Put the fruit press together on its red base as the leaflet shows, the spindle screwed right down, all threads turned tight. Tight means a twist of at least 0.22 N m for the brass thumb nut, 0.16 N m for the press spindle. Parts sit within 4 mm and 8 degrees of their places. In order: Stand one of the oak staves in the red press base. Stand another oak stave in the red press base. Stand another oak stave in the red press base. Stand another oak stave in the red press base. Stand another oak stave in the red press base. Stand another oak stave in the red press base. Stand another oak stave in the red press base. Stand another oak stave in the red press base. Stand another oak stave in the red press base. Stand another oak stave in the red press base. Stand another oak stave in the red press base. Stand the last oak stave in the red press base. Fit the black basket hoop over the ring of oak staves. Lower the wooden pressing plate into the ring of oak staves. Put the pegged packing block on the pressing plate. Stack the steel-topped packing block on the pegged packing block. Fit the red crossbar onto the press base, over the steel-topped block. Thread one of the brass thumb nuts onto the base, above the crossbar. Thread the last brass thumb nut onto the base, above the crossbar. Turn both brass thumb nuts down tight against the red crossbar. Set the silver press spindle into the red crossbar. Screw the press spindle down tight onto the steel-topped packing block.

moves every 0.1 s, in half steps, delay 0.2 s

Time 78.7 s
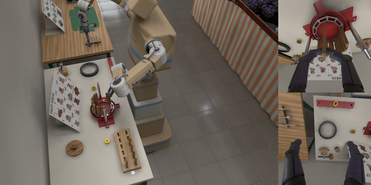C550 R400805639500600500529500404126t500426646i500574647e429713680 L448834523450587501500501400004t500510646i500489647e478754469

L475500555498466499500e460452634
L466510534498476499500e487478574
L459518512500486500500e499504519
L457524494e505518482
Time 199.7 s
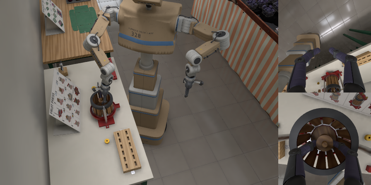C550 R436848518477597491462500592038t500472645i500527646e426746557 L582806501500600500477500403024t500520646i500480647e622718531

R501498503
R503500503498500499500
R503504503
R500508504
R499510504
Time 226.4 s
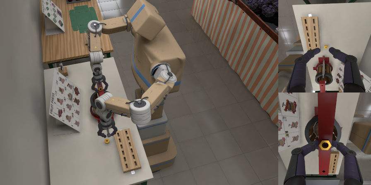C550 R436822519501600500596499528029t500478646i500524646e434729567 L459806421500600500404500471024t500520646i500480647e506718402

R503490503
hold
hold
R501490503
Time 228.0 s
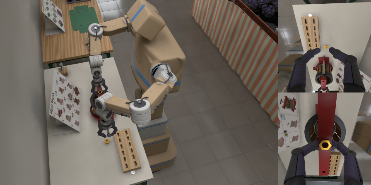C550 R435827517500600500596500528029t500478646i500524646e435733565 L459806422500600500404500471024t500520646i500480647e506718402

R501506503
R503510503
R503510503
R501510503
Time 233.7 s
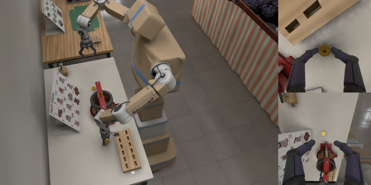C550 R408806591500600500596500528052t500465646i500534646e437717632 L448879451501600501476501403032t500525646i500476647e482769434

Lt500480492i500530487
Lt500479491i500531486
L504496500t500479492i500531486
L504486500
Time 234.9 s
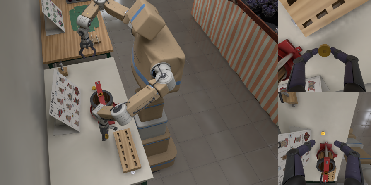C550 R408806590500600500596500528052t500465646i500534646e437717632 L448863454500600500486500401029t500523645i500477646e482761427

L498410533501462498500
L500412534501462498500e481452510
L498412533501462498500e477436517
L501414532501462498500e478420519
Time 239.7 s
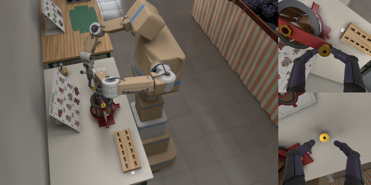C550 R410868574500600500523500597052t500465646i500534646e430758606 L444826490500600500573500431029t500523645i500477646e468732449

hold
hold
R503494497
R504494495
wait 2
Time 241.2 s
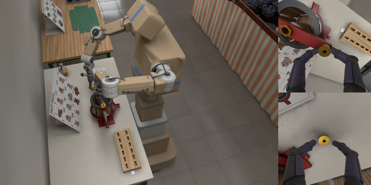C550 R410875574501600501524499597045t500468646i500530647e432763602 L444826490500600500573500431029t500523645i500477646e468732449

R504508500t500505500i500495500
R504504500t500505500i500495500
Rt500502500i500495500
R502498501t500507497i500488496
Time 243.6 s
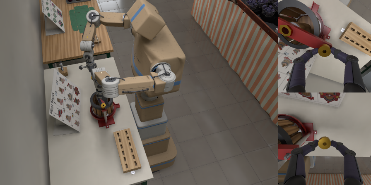C550 R415837565500600500473500596029t500477646i500522646e427734607 L444826490500600500573500431029t500523645i500477646e468732449

R529448453501462498500e502460460
R535468443501464498500
R539484436500466500500
R539496438500468500500
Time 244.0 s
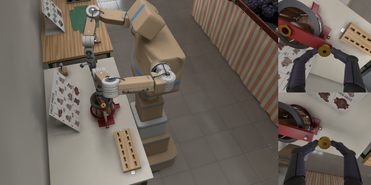C550 R420821557500600500445500583029t500477646i500522646e428724603 L444826490500600500573500431029t500523645i500477646e468732449

R527512457500480500500
R513520482500490500500
R506516496
L504498500
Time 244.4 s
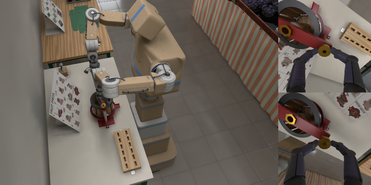C550 R427820546500600500429500570029t500477646i500522646e428723591 L444826490500600500573500431029t500522645i500477646e468732449

hold
hold
R504498501
R504500501501500498500
R502504501
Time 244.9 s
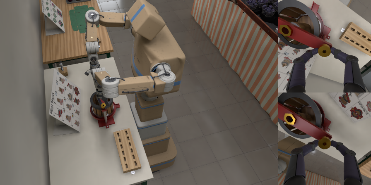C550 R427823545500600500427500569029t500477646i500522646e428725590 L444826490500600500573500431029t500522645i500477646e468732449

R502508501
R504510500
R504510500
R503506499
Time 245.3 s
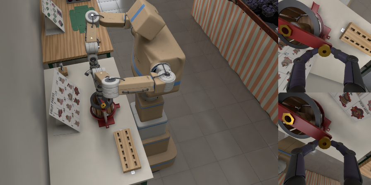C550 R427825545501600500427500569029t500477646i500522646e428726590 L444826490500600500573500431029t500522645i500477646e468732449

hold
hold
R502498501502544501500t500511497i500483495 L503498499499546502500t500484494i500526490
R502498501502588501500t500501500i500499500 L503498499499592502500t500487496i500521493
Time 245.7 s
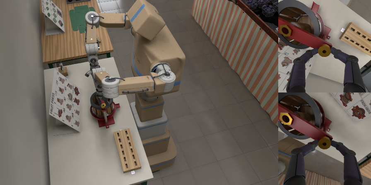C550 R427826545501600500427500569029t500477646i500522646e428727590 L444826490500600500573500431029t500522645i500477646e468732449

R503498499500606500500t500501500 L503498499500614500500t500489497i500518494e499474513
R503500499500608500500 L503498499500616500500t500491497i500516495
R502500501502610501500 L503500499500618500500t500492498i500514496
R504498500502608501500 L503500499500614500500t500493498i500513496
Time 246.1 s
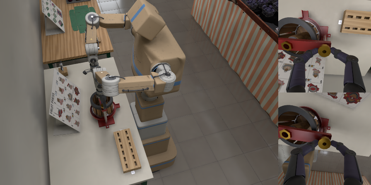C550 R427826545501600501468500595032t500475646i500524647e427730591 L444826490500600501529501404029t500523646i500477646e468728450

R504498500502610501500e501504498 L503498499500616500500i500512497e501474520
R503498499502608501500t500503499i500496499e500494496 L502498501500616500500t500493498i500511497
R503498499502608501500 L502498501499616502500e501486515
R503498499502608501500t500504499i500495499e499500497 L502500501499618502500
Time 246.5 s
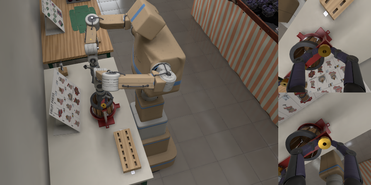C550 R427827545501600500536499593032t500475646i500524647e427733592 L443826490500600501458501409030t500523646i500477646e468723453

R503498499502608501500 L504500501500614500500t500494498i500510497e499504502
R503498499502608501500t500507498i500490497e501504496 L504498501500616500500e499510497
R503498499502610501500t500510497i500485495e501498496 L502498501500616500500e499508497
R503498499502610501500i500486496 L502498501500618500500t500491498i500512497e499504504
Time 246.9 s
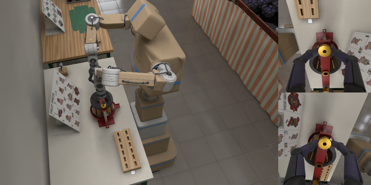C550 R427827545501600501594499533032t500476646i500524647e427733592 L443826490500600500402500480030t500524646i500477646e469720456

R503498499502610501500t500509498e501500498 L504498501500618500500t500490497i500515496e499502504
R503498499500608500500e501498498 L504498501502616501500t500490497e500500500
R503498499501610503500t500508498 L504498500502618501500e499502502
R502498501502606501500i500488497e501498498 L504498500500614500500t500492498i500513496e499506497
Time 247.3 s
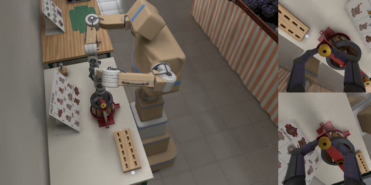C550 R427827545502600501590499457030t500476646i500523646e427733592 L444827490500600500419501559030t500524646i500477646e468721455

R500498500502608501500t500507498i500490497 L504498501500616500500
R500498500502610501500t500506498i500491498e501500498 L504500501500616500500t500493498i500512497e499502502
R502498501501610503500e500500500 L504500500502618501500i500511497e499502502
R502498501501610503500i500492498 L504498500502618501500e499506497
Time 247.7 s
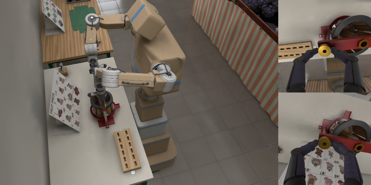C550 R427827545501600501534500406031t500476646i500523646e427733592 L444827490500600500490500599030t500524646i500477646e468721456

R502498501500610500500e499498502 L504498500500618500500t500494498i500511497
R502498501500608500500t500507498i500491497 L504500500500608500500
R502498501502608501500t500508498i500490497 L504498500500568500500
R502498501502602501500i500489497e501516503 L504498500500526500500
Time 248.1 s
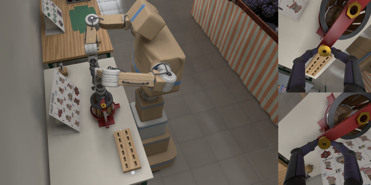C550 R427827545501600500457501410031t500475646i500523646e427733592 L444827490500600500568500574030t500523646i500477646e469720456

R502498501502566501500t500509497
Ri500489497 Lt500493498i500513496
R502498501500504500500
hold
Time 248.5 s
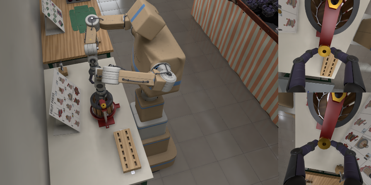C550 R427827545501600501411501455031t500475646i500523646e427735592 L444827490500600500587501550030t500523645i500476646e469718458

Rt500507498i500491498 L504500500500500500500t500495499i500510498
R504496501500502500500t500503499i500497499 L504500500500502500500t500498499i500503499
R504496501500496500500t500499500i500501500 L504498500500496500500t500501500i500499500
R502498501500458500500t500497500i500503500 L504498500500456500500t500503500i500497500
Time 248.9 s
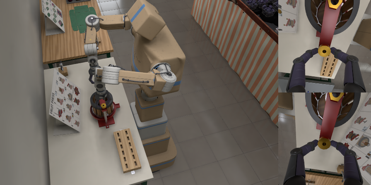C550 R427827545501600500410501456031t500475646i500523646e427735593 L444827490500600500587501550030t500523646i500476646e469718458

R502498501500414500500t500496500i500503500 L503498499500412500500t500504500i500497500
R503496499498390499500e501478492 L502498501500390500500
R505496498498386499500t500499500i500503500 L503498499500386500500t500502500
R504496500498386499500 L503498499500386500500t500502500i500499500
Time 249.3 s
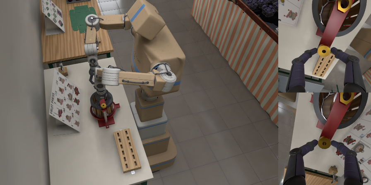C550 R427827545501600501427501432036t500472646i500525646e427734592 L444827490500600500568500573037t500526646i500473647e469720456

R504498500498386499500 L503498499500388500500
R503498499498384499500e502480488 L502496501500386500500
R503498499500384500500 L503496499499384502500
R503496499498386499500 L503498499499384502500
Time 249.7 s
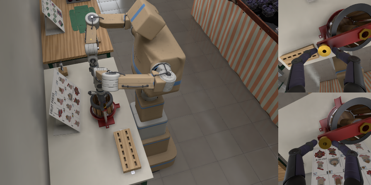C550 R427827545501600500500500400040t500471646i500528646e427730591 L444827490501600500494500600041t500529646i500472647e468726452

R504496500498384499500 L503498499500384500500
R502496501498386499500e506480483 L502498501500386500500
R502496501500386500500e505486487 L504498501500386500500e500520496
R502496501498386499500e507480481 L504498500500386500500e503506499
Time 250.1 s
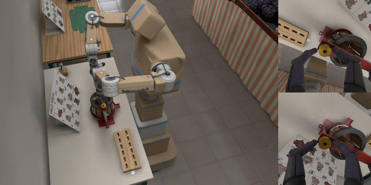C550 R427827545502600500574499433040t500471646i500528646e428726589 L444827490500600500422500562041t500529646i500472647e468731449

R504498500498386499500e504484489 L503496499500386500500
R503496499498386499500 L503496499500386500500e500500500
R504498501498384499500e501504498 L503498499500384500500e499496504
R502496501497386501500 L502498501500388500500e497498501
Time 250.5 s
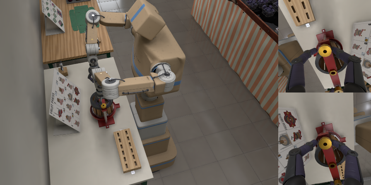C550 R427827545502600501600498497040t500471646i500528646e429721586 L444827490500600500400500496041t500529646i500472647e468734448

R504498501498386499500e497508501 L504498501500386500500e502502501
R503496499498386499500 L504496501500386500500e499502502
R503498499498386499500e498510499 L503498499500384500500e502502501
R503496499497384501500e499506502 L503498499500384500500e499502502
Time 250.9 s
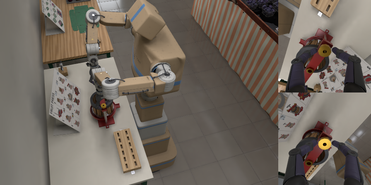C550 R427827545501600501562499579040t500471646i500528646e429720586 L444827490500600501443500418041t500529646i500472647e468733448

R504498501498386499500 L503498499500386500500e499500502
R504496501500386500500e501500496 L504496501500386500500e497502503
R503496499499386502500 L504496500500386500500e499500502
R503498499498388499500e497506501 L503498499500388500500e502500501
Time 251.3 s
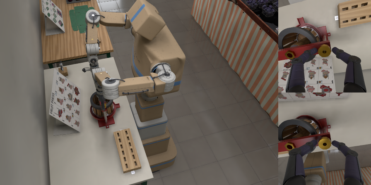C550 R427827545502600501484500599040t500471646i500528646e429721586 L444827490500600500523500403041t500529646i500472647e468733448

R502498501498386499500t500505500i500496500e497510503 L503498499500384500500t500496500i500505500e499498502
R502498501498384499500e504496491 L502498501500384500500
R502496501498400499500t500504500i500496500 L502496501500400500500t500496500i500505500
R503496499500478500500t500507498i500490498 L503498499500478500500i500505499e498502499
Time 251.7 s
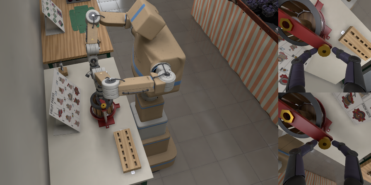C550 R427827545501600501423501564040t500471646i500528646e429721586 L444827490500600500581500442041t500529646i500472647e468733449

R502498501502560501500t500514495i500480493 L504498500502560501500t500489497i500517494
R502498501502604501500t500517494i500476491 L504498500500604500500t500482493i500529488
R504498501502616501500t500514495i500480492 L504498501500616500500t500482493
R504496501501616503500t500515495i500481493 L504496501500616500500t500484495i500526490e499472515
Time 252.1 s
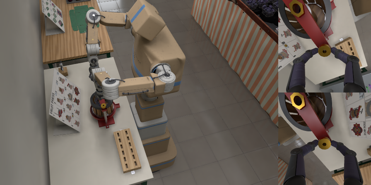C550 R427827545501600501407501537030t500476646i500523646e429720586 L444827490500600500595500470031t500524645i500476646e468734449

R504496501501612503500t500513496i500482494 L504496500500614500500t500485495i500524491
R504498500502616501500i500483494 L504496500500616500500t500487496i500521493
R504496500500614500500t500512497i500484495 L504496500500614500500t500488496i500519493
R503496499502612501500t500511497e497516507 L504496500500612500500t500490497i500518494e501476515
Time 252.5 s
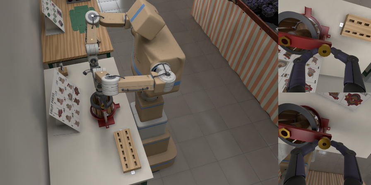C550 R427827545501600501464500593029t500476645i500522646e428725588 L443827490500600500542500409029t500523645i500477646e468728451

R503498499502614501500i500485495 L504496500500614500500i500516495
R503498499502616501500t500510497i500486496 L504498500500616500500t500491497i500515495
R504498500502616501500t500508497i500487496 L504498500500616500500i500514496
R504498500502614501500t500507498i500488497 L504496500500614500500t500491497i500513496e500494504
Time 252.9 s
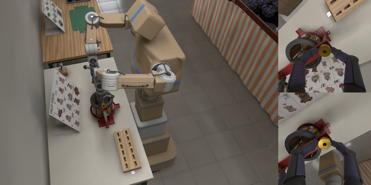C550 R427827545502600501543499590030t500477646i500523646e427729590 L443827490500600500463500407030t500524645i500477646e468723453

R503498499502616501500i500489497 L503496499500616500500
R503498499502614501500e500500496 L503498499500612500500e499504502
R503498499502614501500 L503498499500612500500
R503496499502612501500t500506499i500489497e500502496 L503498499502612501500e500506496
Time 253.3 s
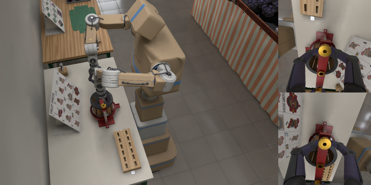C550 R427827545502600500596498528030t500477646i500524646e427733592 L444827490500600500406500465030t500524645i500478646e469721455

R503498499502612501500e499496497 L503496499500614500500
R503498499502616501500 L503498499500616500500e499504502
R503498499502614501500t500505498i500491497e501498496 L503498499500614500500e498510493
R503498499502614501500t500504499i500493498 L503496499500614500500
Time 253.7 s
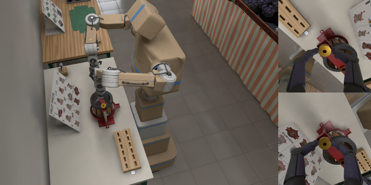C550 R427827545501600500586499449030t500477646i500524646e427733592 L444827490500600500411500545030t500524645i500477646e469721456

R503498499502614501500i500494498e500504500 L503496499500614500500e499500502
R502498501502614501500t500505499i500492498e500500500 L504498501500614500500e499502502
R502498501502616501500t500506498 L504498500502616501500e500502500
R503498499501614503500i500491497e501498498 L504496500502614501500e499502502
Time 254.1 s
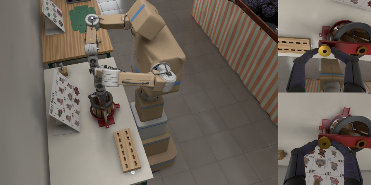C550 R427827545501600501532500405031t500476646i500523646e427733592 L444827490500600500462500592030t500524645i500477646e468721456

R502498501501614503500 L502496501500614500500t500490497i500515495
R502496501502614501500t500507498e500508500 L502498501500616500500
R504498501500606500500t500509498i500489497 L504496501500606500500
R504498501499568502500t500510497i500488496 L504496500500568500500
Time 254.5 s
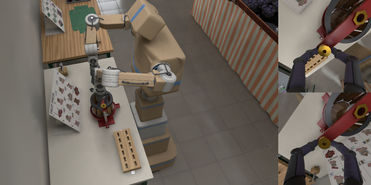C550 R427827545501600501451501413030t500476646i500523646e427733592 L444827490500600500542500591030t500524645i500477646e469720456

R503496499499528502500
R503496499t500509498i500488497
R503496499500500500500t500508498i500489497
Rt500506498i500492498 Lt500493498i500511497
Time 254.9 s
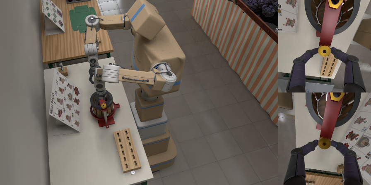C550 R427827545501600500410501456030t500476646i500523646e427735593 L444827490500600499587500550030t500523645i500477646e469717459

R503498499500502500500t500502499i500497499 L504496501502502501500t500498499i500504499
R503498499500496500500t500499500i500501500 L504496501500496500500t500501500i500499500
R503498499500458500500t500497500i500503500 L503498499500458500500t500503500i500497500
R502496501500414500500t500496500i500504500e501484492 L503498499500414500500t500504500i500497500
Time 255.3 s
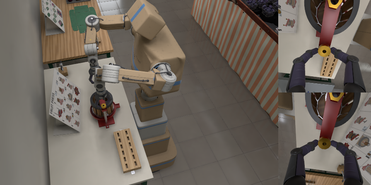C550 R427827545501600500410501457031t500475646i500523646e427735593 L444827490500600500587500550032t500524645i500476647e469717459

R504496501500390500500 L503498497500390500500t500503500
R504496500498386499500e500474494 L503498499500386500500
R503498499498386499500 L503498499499386502500i500499500
R503498499498386499500i500501500 L503498499500386500500t500501501
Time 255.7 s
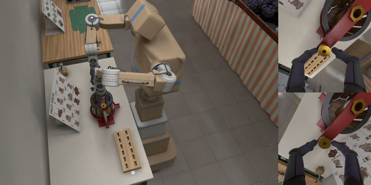C550 R427827545501600501442501418038t500471646i500527646e427733592 L444827490500600500552500585038t500527645i500473647e469720456

R504498500498384499500 L503498499500384500500i500499500
R502496501500386500500e504478491 L503496499500386500500
R502496501500386500500i500501500 L503498499500388500500t500501500
R504496500500386500500 L504498500498386499500
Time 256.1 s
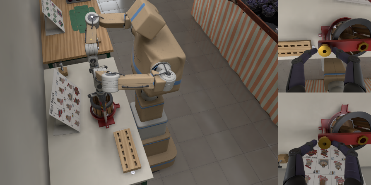C550 R427827545501600500531500405040t500471646i500528646e427729591 L443827490500600500462500593040t500529646i500472647e468726452

R503496499498384499500e505476487 L502496501498384499500
R504498501498386499500 L504498501500386500500
R502498501498388499500 L503498499500388500500e498514493
R503498499500384500500e502494488 L503498499500384500500e503508499
